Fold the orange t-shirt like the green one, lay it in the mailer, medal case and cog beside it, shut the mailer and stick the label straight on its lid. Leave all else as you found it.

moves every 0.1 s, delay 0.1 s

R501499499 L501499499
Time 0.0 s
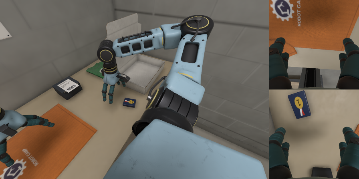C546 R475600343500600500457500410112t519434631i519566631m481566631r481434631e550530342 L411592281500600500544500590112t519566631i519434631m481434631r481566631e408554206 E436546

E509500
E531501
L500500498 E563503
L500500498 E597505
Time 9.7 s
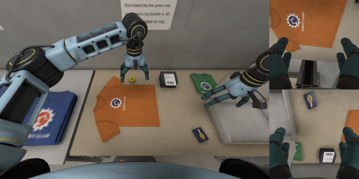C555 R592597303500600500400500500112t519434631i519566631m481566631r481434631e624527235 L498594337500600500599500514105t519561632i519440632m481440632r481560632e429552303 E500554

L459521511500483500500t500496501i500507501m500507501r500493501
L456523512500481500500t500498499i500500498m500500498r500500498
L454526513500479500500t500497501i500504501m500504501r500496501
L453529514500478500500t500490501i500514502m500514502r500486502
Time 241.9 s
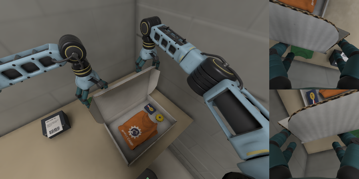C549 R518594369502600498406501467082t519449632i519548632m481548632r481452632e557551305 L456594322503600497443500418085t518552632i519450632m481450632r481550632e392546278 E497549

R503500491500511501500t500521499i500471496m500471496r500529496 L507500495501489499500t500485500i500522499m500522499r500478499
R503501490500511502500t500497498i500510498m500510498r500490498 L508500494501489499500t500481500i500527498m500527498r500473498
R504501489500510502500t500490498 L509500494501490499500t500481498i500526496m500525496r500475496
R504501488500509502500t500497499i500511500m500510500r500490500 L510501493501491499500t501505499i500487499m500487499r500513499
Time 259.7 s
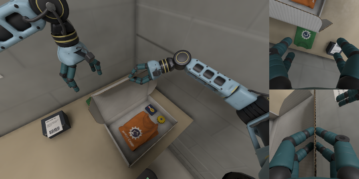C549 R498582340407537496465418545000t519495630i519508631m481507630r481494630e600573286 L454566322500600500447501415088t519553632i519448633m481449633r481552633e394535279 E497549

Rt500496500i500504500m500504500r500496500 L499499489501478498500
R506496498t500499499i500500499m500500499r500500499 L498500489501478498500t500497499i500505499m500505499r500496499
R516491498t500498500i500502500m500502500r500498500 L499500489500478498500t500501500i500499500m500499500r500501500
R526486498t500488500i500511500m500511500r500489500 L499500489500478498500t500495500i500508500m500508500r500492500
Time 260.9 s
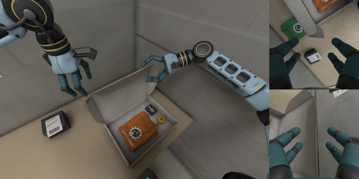C549 R515573342410543501464423553055t519464631i519535631m481535631r481465631e610565280 L453566314504600505514504401064t519542632i519462631m481462631r481539632e389534272 E497549

R516492507488517485500 L499501489501478498500i500498500m500498500
R516493507488517485500 L499501490501478498500t500499500i500504500m500504500r500497500
R515493507488517485500 L499501490501478498500t500495500i500511500m500511500r500489500
R515494507488517485500 L499501490501478498500t500497500i500503500m500503500r500497500
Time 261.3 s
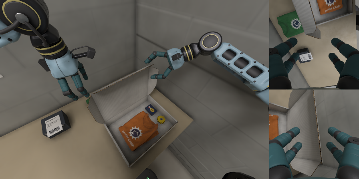C549 R521572345418557509464437568055t519464631i519535631m481536631r481464631e611558280 L453567311505600507537504407066t519542631i519460631m481460631r481540631e387534270 E497549

R514494508488517485500 L499502489500478498500t500492500i500508500m500508500r500491500
R514495509488518485500 L499503489500478498500t500499500i500497500m500497500r500503500e496498493
R513496510488518485500 L500504488500478498500e496498493
R513497511488517485500 L500505488501478499500t500501500i500497500m500497500r500503500e495497492
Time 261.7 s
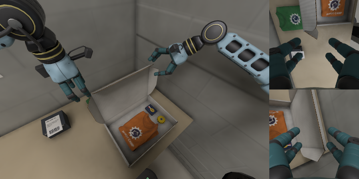C549 R525571348431571514469452582055t519464631i519535631m481536631r481464631e609553283 L452567308505600508558504419055t519536631i519465631m481465631r481535631e385534268 E497549

R513498511489517486500 L500506488501478499500
R513500513489517486500t500501500m500499500 L499507488501478498500t500499500
R513502515489517486500 L499508488501478498500i500501500
R513505518489516486500r500501500 L499509488501478498500t500497500i500504500m500504500r500496500
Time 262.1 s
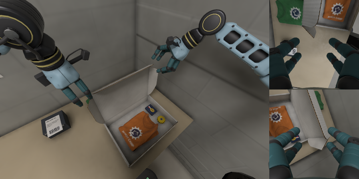C549 R530571352445582516478467592055t519464631i519535631m481536631r481464631e605549287 L452569305504599511576504435058t519537631i519463631m481463631r481537631e384534265 E497549

R513508519489516485500 L500510488500478498500t500494499i500510499m500510499r500490499
R513511520489516485500i500499500 L500511489500478498500t500498500i500503500m500504500r500497500
R512512520489516485500 L500512490500478498500i500499500m500499500r500501500
R510514519489517486500t500501500m500499500r500501500 L500513491501478498500i500497500m500497500r500503500
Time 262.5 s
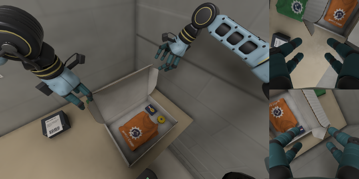C549 R534574358460591513491482598054t519465631i519535631m481535631r481465631e598546292 L452573302504599512589502454048t519533631i519469631m481469631r481531631e382535263 E497549

R508515517489517486500 L500513492501478498500i500498500m500498500
R506516514489516486500t500503500i500496500m500496500r500504500 L500514494501479498500t500499500i500501500m500500501r500499500
R504516511490514488500t500506499i500490499m500491499r500509499 L500514496500481499500i500501500m500501500r500499500
R502517508493511491500t500502500i500497500m500497500r500503500 L500515497500485499500t500498500i500504500m500504500r500496500
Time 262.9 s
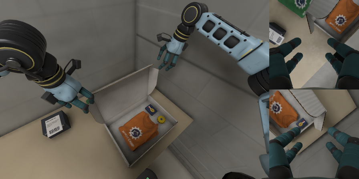C549 R537579363476597507506495600051t519466631i519533631m481534631r481466631e590544297 L452577300503599514597501476051t519534631i519467631m481466631r481534631e382536262 E497549

R502519506i500501500m500501500r500499500 L501517498t500494499i500509499m500509499r500491499
R501520504499503499500i500503500m500502500r500498500 L501519499t500498500i500503500m500503500r500497500
R501521503500501502500 L501522500i500499500m500499500r500501500
R501524502t500501500i500499500m500499500 L501526502i500497501r500503501
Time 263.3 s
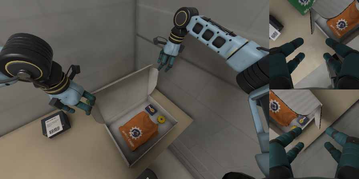C549 R538584365481598503513499599047t519468631i519532631m481532631r481468631e587546299 L452582300502599514599500486042t519530631i519472630m481472631r481528631e382538263 E497549

R501529502501500503500i500499500r500501500e503511499 L501532504m500498500r500502500e500509503
R501530501501500503500t500503500i500496500m500496500r500504500 L501533505t500499500i500500501r500499500e500508503
R500526500501500503500t500506499i500491499m500491499r500509499 L501529504i500501500m500501500r500499500
R500519499500500503500t500501500i500499500m500499500r500501500 L501521502
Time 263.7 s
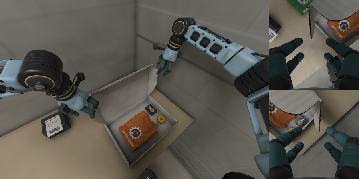C549 R538593366478598504514499599044t519470631i519530631m481530631r481470631e588549298 L452592301502599513599500486045t519531631i519469631m481469631r481530631e381541263 E497549

Rm500502500
hold
hold
Rm500501500
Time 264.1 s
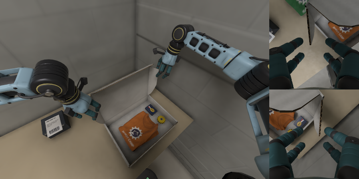C549 R538596366476597504514500599042t519470631i519529631m481529631r481471631e589550298 L453596302502599514599500486043t519530631i519470631m481470631r481530631e381542264 E497549

Ri500501500
hold
R500499500500500499500t500511500i500490500m500489500r500510500 L500499501500499499500t500489500i500511500m500511500r500489500
R499498502498501498500t500507498i500490498m500490498r500510498 L499499503498498498500t500494499i500510498m500509498r500490498
R497498504497501497500t500504500i500496500m500496500r500504500 L498498505496498497500t500497500i500504500m500503500r500496500
R496497506495501496500t500505500i500495500m500495500r500504500 L497498506495497496500t500495500i500505500m500504500r500495500
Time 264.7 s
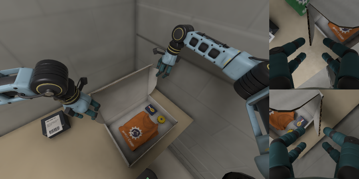C549 R538596367477597503514500599028t519478630i519522630m481522630r481478630e587550299 L452596302503599513599499487029t519523631i519478631m481477630r481522631e381542264 E497549

R497498505496501496500t500503501r500503501 L497498505t500496501m500503501
Rt500505500 L498498503497498498500i500504500
R499498500499501499500t500505500i500496500m500496500r500504500 Lt500495500i500505500m500504500r500495500
Rt500505500i500496500m500495500r500504500 Lt500494500i500505500m500505500r500495500
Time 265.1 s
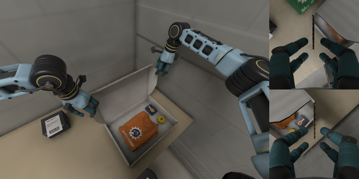C549 R537596369481598499515504599022t519481631i519519631m481519631r481481631e582549301 L452595304506599509599495490022t519520631i519481631m481480631r481519631e381542263 E497549

Rt500505500i500496500r500505500 Lr500495500
Rt500505500i500496500m500495500r500504500 Lt500495500i500505500m500504500r500495500
Rt500505500i500496500m500495500r500504500 Lt500495500i500505500m500504500r500495500
Rt500505500i500496500r500504500 Lt500495500i500505500m500504500r500495500
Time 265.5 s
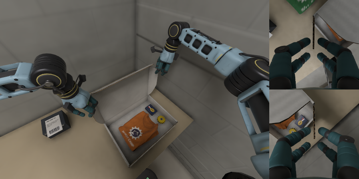C549 R537596369481598499516504599011t519488631i519515631m481514631r481485631e582549301 L452595304506600508599495490010t519513631i519486631m481485631r481513631e381542263 E497549

Rt500505500i500496500m500495500r500504500 Lt500495500i500505500m500504500r500495500
Rt500505500i500496500m500495500r500504500 Lt500494500i500505500m500504500r500495500
Rt500505500i500496500r500504500 Lt500495500i500505500m500504500r500495500
Ri500496500m500495500r500504500 Lt500499500i500500499m500504500r500495500
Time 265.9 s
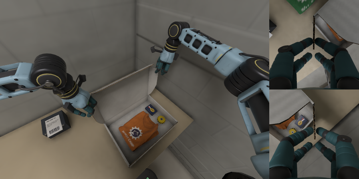C549 R537596369481598499516504599001t519493631i519511631m481509631r481490631e582549301 L452595304506600508599495490000t519507632i519491631m481489631r481508631e381542263 E497549

R501500497500502500500t500500499i500501500r500504500 L501500498501499500500i500500499m500504500r500497500
R500501495501506501500r500504500 L503501498502496500500m500505500
R500502492501511502500t500509496i500488495m500490495r500510495 L505501498502491500500t500494497i500507497m500506497r500494497
R499502489502516504500t500518491i500474486m500477486r500522486 L509501497503485501500t500485493i500521490m500519490r500480489
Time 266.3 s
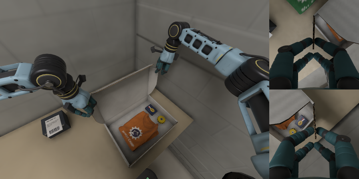C549 R537596368480598500519504598002t519494631i519512631m481506631r481493631e584549300 L452595304505599509600495492001t519507632i519490631m481492632r481506632e381542263 E497549

R499502486503520505500t500524485i500464476m500467475r500532476 L512502497503480502500t500478487i500533479m500530479r500469478
R498502485504523506500i500464475r500532476 L515502497505477502500t500477485i500536475m500533476r500466474
R498503484504525506500r500531477 L516502498506475503500m500532476
R497503483505526506500 L516503499506474503500t500478486
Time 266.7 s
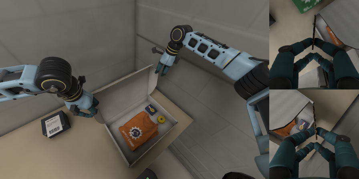C549 R536597365476597508539502592000t519497630i519510631m481504630r481495630e592551296 L455596303501599514599497512000t518504630i519492631m481494630r481504630e384541268 E497549

R496503483505526506500e525503484 L517503500507474504500i500535476
R495504483506526507500t500521487e524500484 L517503500507474504500
R495504483506525507500 L517504500508475505500
R496504483506523507500 L517504499507477505500e528490527
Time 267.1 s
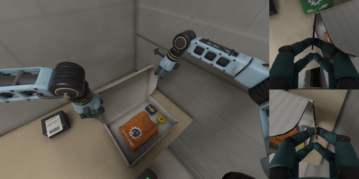C549 R535597361474594521563499578000t519497630i519510631m481504630r481495630e600552291 L460596304492598520592499539000t518504630i519491631m481494630r481504630e391539277 E497549

R497505483506520506500 L516504498507480504500e528490524
R499505484505517505500 L515505497506483504500
R501505484505513504500 L513505495506487504500
R503505485504509504500 L512505492505491503500
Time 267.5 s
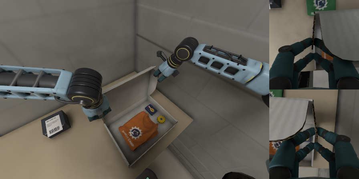C549 R534598356474591533578499563000t519497630i519510631m481504630r481495630e606552287 L464597303483595524582500558000t518504630i519491631m481494630r481504630e399536284 E497549

R506506485504505504500 L511506490505495503500
R508507485504502504500 L511506488505497503500
R509507485504501503500 L511507486505499503500
R510508485503500503500 L511507486
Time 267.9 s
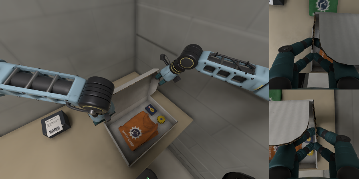C549 R536600352473588539582500558000t519497630i519510631m481504630r481495630e611553281 L468599300478593528578499563000t518504630i519491631m481494630r481504630e406535288 E497549

R510508485503500503500 L511508485503500502500
R510509485503499503500 L511508486504501503500t500479487i500535475
R510510485504499503500 L510509486504501503500
R510510486504499503500 L510509486504501503500
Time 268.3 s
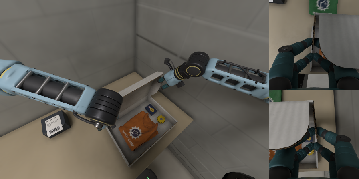C549 R539602348470585543582500557000t519498629i519510631m481504630r481495630e615554275 L471601296475591532577499563000t518504630i519491631m481494630r481504630e412535292 E497549

R509510487504499503500 L509509487
R508509488503500503500 L508509488502500502500
R505508490502500502500 L506507491502500501500
hold
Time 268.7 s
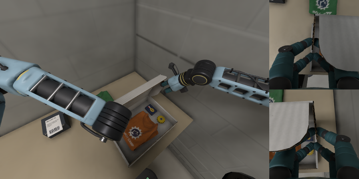C549 R542604344467582547582501557000t519497630i519510631m481504630r481495630e619555269 L474603292472589536577499563000t518504630i519491631m481494630r481504630e419535294 E497549

hold
L500502499
R499502499
hold
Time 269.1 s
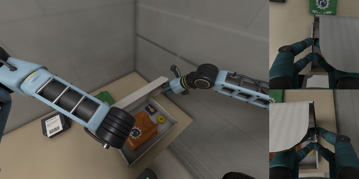C549 R542605343466581547582501557000t519498629i519510631m481504630r481495630e619555268 L475604291472589537577498563000t518504630i519491631m481494630r481504630e421535295 E497549

hold
R499503497500502501500 L501503499500499500500
R499505494500504502500 L504504497501497500500t501480488i499536474
R501508490501506504500 L507507494502497500500e519499504
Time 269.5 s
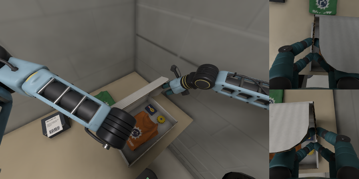C549 R543605342466581548583502556000t519498629i519510631m481504630r481495630e620555267 L475604291471588537577498564000t518504630i519491631m481494630r481504630e422536295 E497549

R504510488502506505500 L509509492503497501500e524496505
R506512487503505505500 L510511490504497501500e529494505
R506513487503504505500 L510512489504497501500e531494504
R506512488503502504500 L508511490504498501500
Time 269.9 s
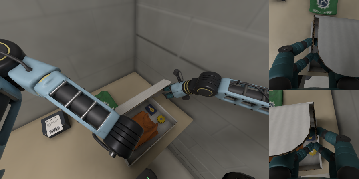C549 R544608339465577553586505550000t519498629i519510631m481504630r481495630e622556262 L478607288469586540574496567000t519504630i519491631m481494630r481504630e430534297 E497549

R505511489503501503500 L507510491503499501500
R504509492502500502500 L505507493
L503505496t500484492i500529482m500525484r500474483
R501504497 L501503498t500495497i500511495m500509495r500490495
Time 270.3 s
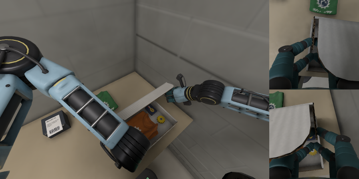C549 R546610336463574556587506550000t519497629i519510631m481504630r481495630e623556258 L480610286467584543574495567000t519504630i519491631m481494630r481504630e437534298 E497549

Lt500501500i500499500m500499500r500501500
Lt500503500i500497500m500497500r500503500
Lt500505500i500495500m500496500r500505500
Lt500517500i500487499m500488500r500515500
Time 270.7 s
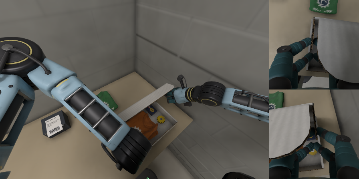C549 R546610336463574556587506550000t519498629i519510631m481504630r481495630e624556257 L480610286467584542574495567005t519507630i519486632m481491630r481507631e437535298 E497549

Lt500518500i500487499
Lt500517500i500489498
Lt499511500i500494499
Rt500520488i499464474 Lt499505500i500499499m500501500r500498500
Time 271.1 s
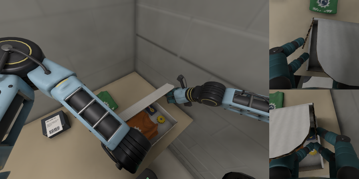C549 R546610336463574556587506550000t519497629i519510631m481504630r481495630e624556257 L480610286467584542574495567039t519526630i519471630m481480631r481520631e437535297 E497549

Lt500493499i500511498m500509497r500489497
Lt500482496i500525493m500521492r500478491
Lt500475492i500536486m500531484r500469483
Li500533486
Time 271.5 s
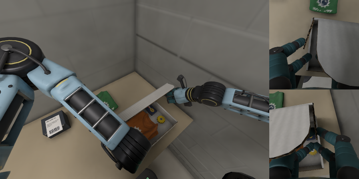C549 R546610336463574556587506550000t519498630i519510631m481504630r481495630e624556257 L480610286467585542574495567011t518512627i519485628m481494626r481505626e437535298 E497549

L500498499t500492498i500518493m500515494r500486494
L502492496498503501500t500516507i500485506m500485505r500516505e503489497
L504484492496505502500t500519507i500481507e505479494
L504480490494508504500t501520506i500480506r500515504e503478494
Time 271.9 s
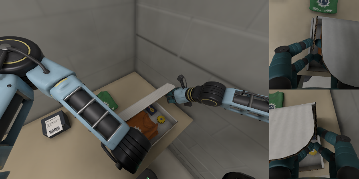C549 R546610336463574556587506550000t519497630i519510631m481504630r481495630e624556256 L481609285467585542575496566020t518518630i519482630m481487629r481512629e437532297 E497549

L502480488493508504500t501510503i500490503m500494502r500507502e500483494
L498484488492506506500t500502500i500499500m500501500r500500501
L493487487491503507500t500490497i500515496m500510497r500490497
L488491485491501508500t500489496i500516495e499491497
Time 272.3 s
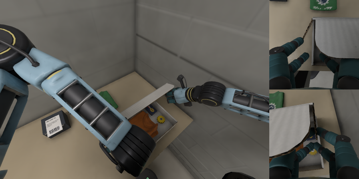C549 R546610336463574556586506550000t519497630i519510631m481504630r481495630e624556257 L481603282465586537579506561034t519525632i519474632m481483630r481517631e437528296 E497549

L484493482491500508500t500490497i500515496m500508497r500491497e500486495
L481494480491500509500t500493498i500510497m500506498r500494498e500486495
L479495479491500509500t500495499i500508498m500506498r500494498
L480494481491499509500t500495499i500507498m500507498r500493498
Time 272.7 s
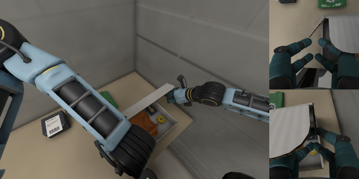C549 R546610336463574556586506550000t519497630i519510631m481504630r481495630e624556257 L476601276458586529579518559008t519514629i519490628m481492627r481508628e437524294 E497549

L483493485491499508500t500495499i500507498m500507498r500493498
L485489490491499505500t500501503i500495504m500494504r500506504
L485485495490498502500t500500501i500501501m500502500r500497500e477492494
L483479501490497499500t500492497i500512494m500514493r500485493e464485488
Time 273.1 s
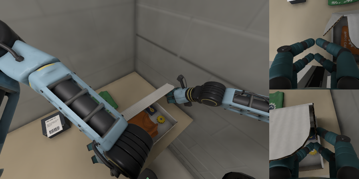C549 R546610336462574556586506550000t519497630i519510631m481504630r481495630e624556257 L471598272452585521577529558005t519512630i519491629m481492629r481508629e434524294 E497549

L481474506490496498500t500501501i500496502m500495502r500505502e457484484
L480472511490496497500
Ri499464473 L479472514490496497500
Ri499464473 L479476516490497497500r500504501e456496481
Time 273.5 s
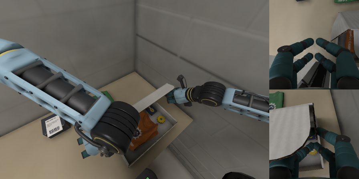C549 R546610336462574556586506550000t519497630i519510631m481504630r481495630e624556257 L465590275454588509575533557007t519512631i519489630m481488631r481512631e420520289 E497549

Ri499464473 L480482516491497496500t500504500i500495500m500496500r500505500e462495479
Ri499464474 L482489517493497494500i500496500e465498480
Ri499464474 L486493519495497492500t500506500i500494500m500494500r500506500e466503482
Ri499464473 L490497522496497490500
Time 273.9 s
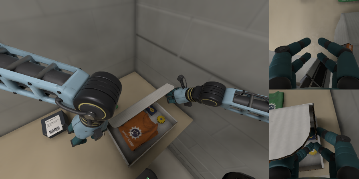C549 R546610336462574556586506550000t519497630i519510631m481504630r481495630e624556257 L460586280459591500575534557016t519516631i519484631m481484631r481516631e408520283 E497549

Ri499464473 L494498525497498488500t500506500i500494500m500494500r500506500
Ri499464473 L498499529498498488500i500495500
Ri499464473 L501500533498498488500t500505500i500494500m500494500r500506500
Ri499464473 L505500536498498488500t500504500i500495500
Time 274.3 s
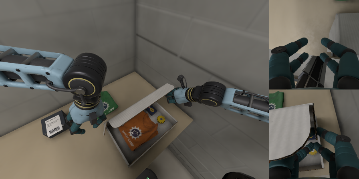C549 R546610336463574556587506550000t519497630i519510631m481504630r481495630e624556257 L460585289471596495577526557028t519522631i519478631m481479631r481522631e401524280 E497549

Ri499464473 L508500539499497487500t500506500i500494500m500494500r500506500
Ri499464473 L511500542499497487500i500495500m500495500
Ri499464473 L512500542499498488500
Ri499464473 L509500532499499491500
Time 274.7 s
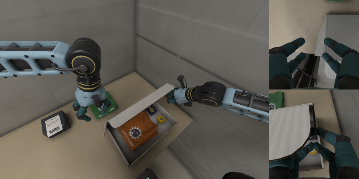C549 R546610336463574556587506550000t519497630i519510631m481504630r481495630e624556257 L463585301484598492579517559039t519528631i519473631m481473631r481527631e399528281 E497549

Ri499464473
Ri499464473 L502500507
Ri499464473
Ri499464473
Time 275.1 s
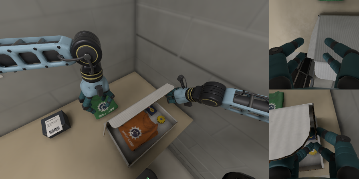C549 R546610336463574556587506550000t519497630i519510631m481504630r481495630e624556256 L465585306489599491579514559040t519528631i519472631m481472631r481528631e400529282 E497549

Ri499464473
Ri498464473
Ri498464473
Ri498464473
Ri498464473 L498500499
Ri498464473
Ri498464473
Ri498464473
Ri498464473
Ri498464473
Ri498463473
Ri498463473
Ri498463473e499507500
Ri498463473
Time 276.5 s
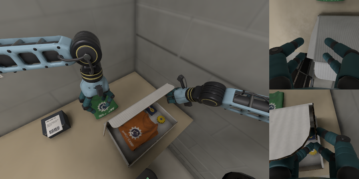C549 R546610336463574556586506550000t519497630i519510631m481504630r481495630e624556256 L465586306489599492579514559040t519528631i519472631m481472631r481528631e400529282 E497549

Ri498463473e499515498
Ri498463473e499516498
R499502500i498463473e499519497
Ri498463473e498520497
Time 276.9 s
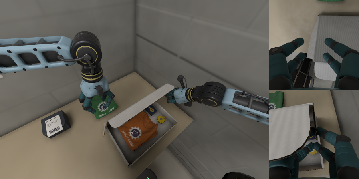C549 R546610336463574555586506550000t519497630i519510631m481504630r481495630e624560255 L465586306489599492579514559040t519528631i519472631m481472631r481528631e400529282 E497549

Ri498463473e497524496
Rt501520489i498463473e496525496
Ri498463473e494532494
Ri498463473e492537492
